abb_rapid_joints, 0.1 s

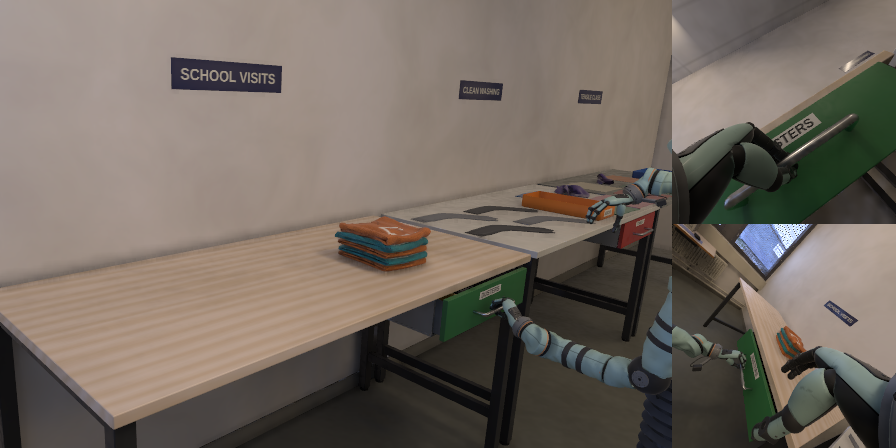R joints 80 96 -44 138 100 -46 37, 466 -148 964, 20 24 -95, 63 71 31, 70, tips 12 -2 105, 18 81 106, 4 80 105. L joints 26 0 -1 81 -24 19 22, 647 120 696, 87 -30 -39, -41 0 -91, 0, tips 13 -36 103, 18 -41 105, 4 -33 100. Torso joints 115. Base. Camera -149 1637 1336, 68 -69 -24, -70 -71 5
T_ROB_R: MoveAbsJ [79.9,96.3,-43.6,137.6,100.2,-46.0,37.1], vmax, fine, tool0;
T_ROB_R: g_MoveTo 69.6;
T_ROB_R: Set_thumb [12.3,-1.7,104.6];
T_ROB_R: Set_index [18.1,80.6,105.6];
T_ROB_R: Set_middle [3.6,80.4,105.1];
T_ROB_L: MoveAbsJ [26.0,0.3,-1.2,81.3,-23.8,19.3,21.6], vmax, fine, tool0;
T_ROB_L: g_MoveTo 0.0;
T_ROB_L: Set_thumb [12.7,-36.1,102.9];
T_ROB_L: Set_index [18.0,-41.1,105.1];
T_ROB_L: Set_middle [4.2,-33.5,99.9];
Set_torso [114.9];
Set_base [0.0,0.0,0.0];

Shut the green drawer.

T_ROB_R: MoveAbsJ [79.8,96.3,-43.6,137.6,100.1,-45.9,37.2], vmax, fine, tool0;
T_ROB_R: g_MoveTo 69.2;
T_ROB_R: Set_thumb [12.4,-1.6,104.7];
T_ROB_R: Set_index [18.1,80.8,105.5];
T_ROB_R: Set_middle [3.6,80.8,105.1];
T_ROB_L: MoveAbsJ [28.1,0.7,-0.7,79.1,-23.6,19.3,21.7], vmax, fine, tool0;
T_ROB_L: Set_thumb [13.1,-64.0,87.7];
T_ROB_L: Set_index [14.2,-15.1,89.2];
T_ROB_L: Set_middle [4.4,-30.5,97.7];
